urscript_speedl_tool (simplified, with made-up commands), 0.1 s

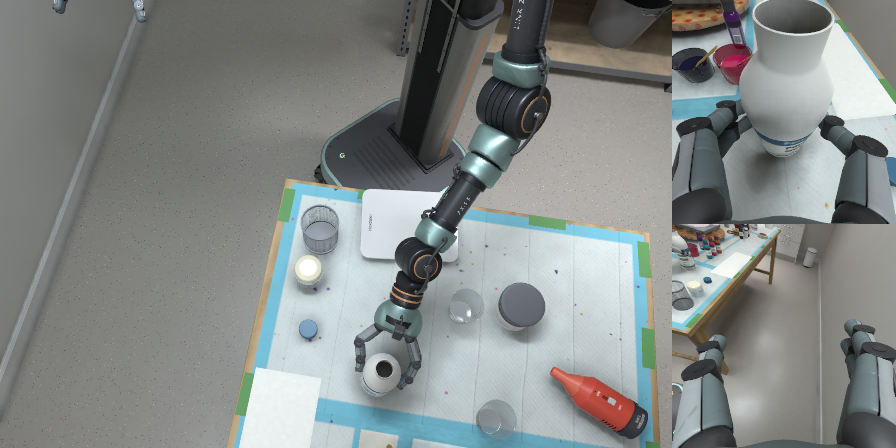R -456 838 781, -7 46 -89, -97 -24 -5, 126, tips 0 -75 146, 12 74 147, -12 74 147. L 90 1089 125, -26 56 -79, -95 0 32, 66, tips 0 42 146, 12 -40 147, -12 -42 147. Camera 1979, 0 93 37, 100 0 0

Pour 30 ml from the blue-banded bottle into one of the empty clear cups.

right: speedl(in_tool([0.000, 0.000, 0.000, 0.00, 0.00, 0.00]), a=5)
right: rq_move(0)
right: set_thumb([0.000, 0.000, 0.000])
right: set_index([0.000, 0.000, 0.000])
right: set_middle([0.000, 0.000, 0.000])
left: speedl(in_tool([0.000, -0.001, 0.000, 0.00, 0.00, 0.00]), a=5)
left: rq_move(159)
left: set_thumb([0.000, -0.100, -0.025])
left: set_index([0.000, 0.079, -0.019])
left: set_middle([0.000, 0.071, -0.015])
